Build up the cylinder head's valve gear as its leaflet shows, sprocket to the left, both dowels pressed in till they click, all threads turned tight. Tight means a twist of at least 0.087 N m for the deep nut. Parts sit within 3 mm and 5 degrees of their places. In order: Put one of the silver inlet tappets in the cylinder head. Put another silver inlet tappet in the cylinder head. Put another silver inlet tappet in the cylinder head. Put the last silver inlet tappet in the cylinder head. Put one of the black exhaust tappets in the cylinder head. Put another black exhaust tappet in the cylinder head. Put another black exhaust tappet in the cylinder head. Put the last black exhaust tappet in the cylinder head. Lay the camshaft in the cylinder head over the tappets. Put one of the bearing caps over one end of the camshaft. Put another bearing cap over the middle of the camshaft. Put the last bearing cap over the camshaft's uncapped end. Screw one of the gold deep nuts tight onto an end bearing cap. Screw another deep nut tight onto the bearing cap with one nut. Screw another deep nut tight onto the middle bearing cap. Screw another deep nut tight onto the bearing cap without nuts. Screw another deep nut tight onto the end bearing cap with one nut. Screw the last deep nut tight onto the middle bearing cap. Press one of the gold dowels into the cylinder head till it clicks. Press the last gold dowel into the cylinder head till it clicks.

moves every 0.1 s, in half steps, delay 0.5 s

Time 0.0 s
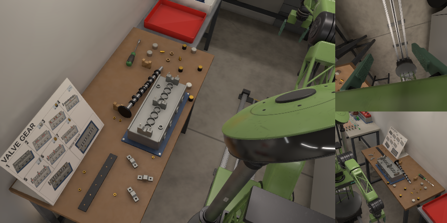C554 R696753576500600500592500461104e665658469

hold
B499500503
B498500513
B496500525
B494500538
B492500549
B491500558
B490501566
B489502572
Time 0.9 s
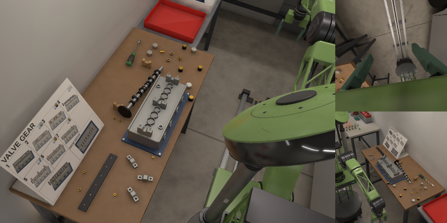C554 R687753578500600500593500465104e660658470

B488502576
B488503577
B488504575
B489505572
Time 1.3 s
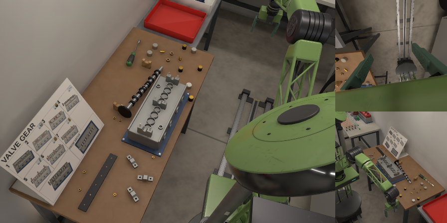C554 R645753581500600500598500481104e636658470

B490505568
B491504561
B493504552
B495504541
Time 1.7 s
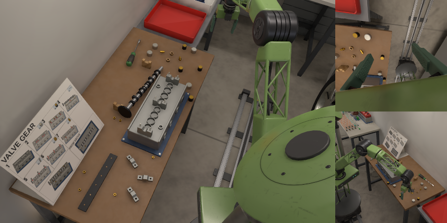C554 R585753575500600500600500504104e602658465

B496503529
B498501517
hold
hold
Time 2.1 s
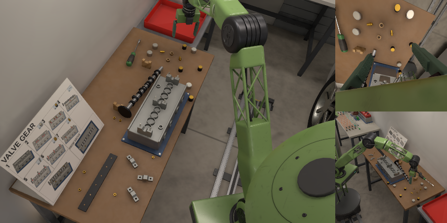C554 R539752560500600500597500522104e576658455

hold
hold
hold
R499502502500500500460
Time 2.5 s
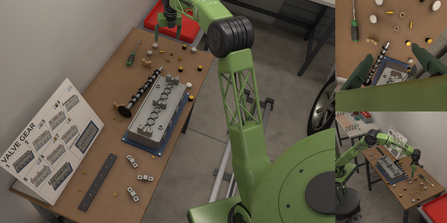C554 R524753553500600500596500528104e568658451

R498506506500500500460
R496516515500500500460
R493526525
R486540540
R481554551
R476568563500500500460
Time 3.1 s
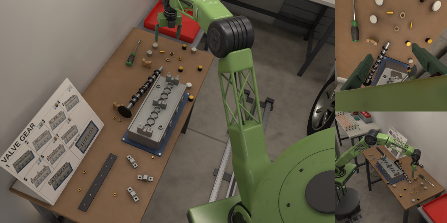C554 R525753554500600500596500528104e568658451

R476572570500500500460
R476574573502500501470
R476574570
R478566564
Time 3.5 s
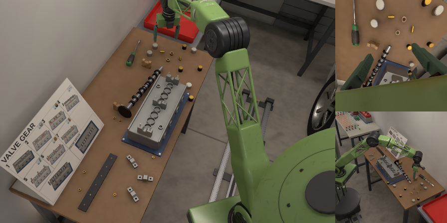C554 R522760560500600500596500528098e565667459

R480562558
R486546545
R488532531
R494516518
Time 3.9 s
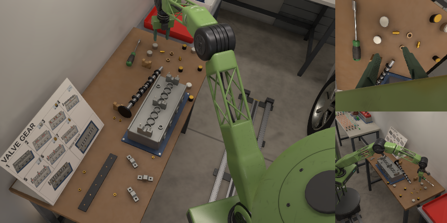C554 R517775575500600500596500528049e559687473

R498508509
R500502503
R500502500500500500500
hold
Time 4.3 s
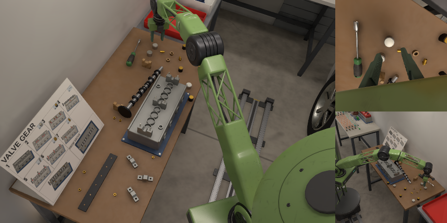C554 R513787587500600500596500528049e556703482

hold
hold
R500512500
R497524500
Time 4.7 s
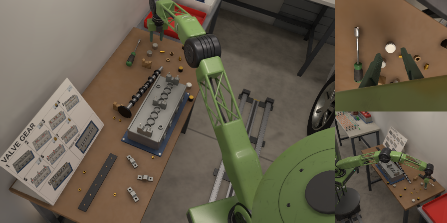C554 R513789588500600500596500528049e556705483

R497538500
R498544499
R498540499
R498530499500500500471
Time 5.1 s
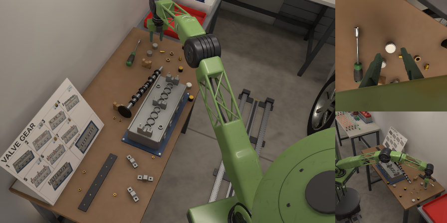C554 R513790588500600500596500528049e556705483

hold
hold
hold
hold
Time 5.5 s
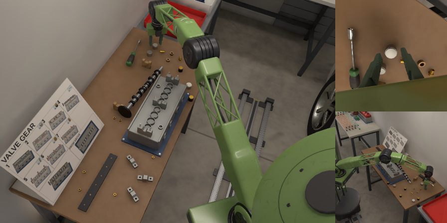C554 R512798588500600500596500528049e555708484

hold
hold
hold
R500496500
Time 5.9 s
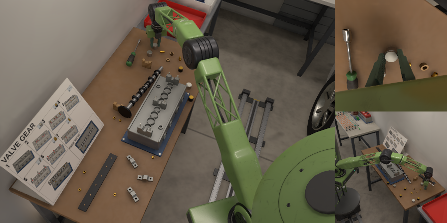C554 R512800588500600500596500528031e555709484

R500490500
R500478497
R500464490500502500500
R503456467500506500500
R507454442500510500500
R509450421500514500500
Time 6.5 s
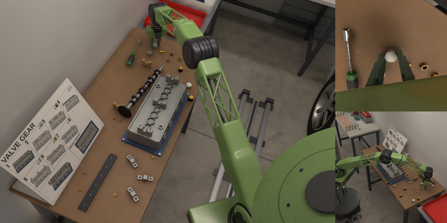C554 R512799588500600500596500528031e555708484

R508452408500516500500
R509452401498518499500
R510452399498518499500
R513452399498518499500
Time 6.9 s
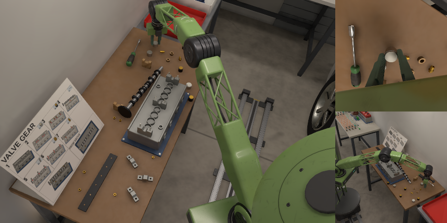C554 R513791581500600500597500524031e556697478

R513452399497518500500
R510452399497518500500
R509452398498518499500
R509452398500518500500
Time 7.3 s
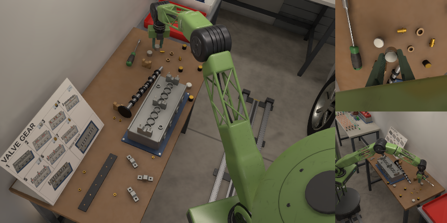C554 R515782563500600501599500513031e559673462

R510452399500516500500
R510454399498516499500
R510458396497518500500
R513468396497520500500
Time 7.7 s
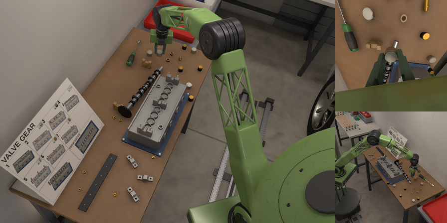C554 R517772541500600500600500499031e563655445

R512482393498520499500
R510506393498518499500
R510524396500518500500
R510536409499516502500
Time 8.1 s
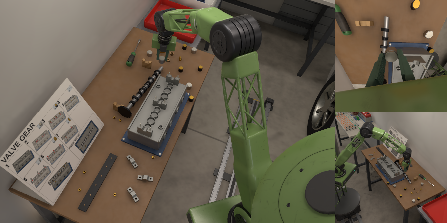C554 R519762519500600501599500486031e568640427

R509540421497514500500
R506536444498510499500
R502530461500506500500
R500520480500504500500
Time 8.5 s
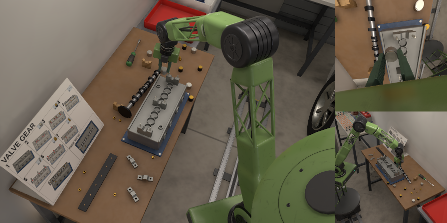C554 R522761496500600501596500472031e571631412

R502512494
hold
hold
hold
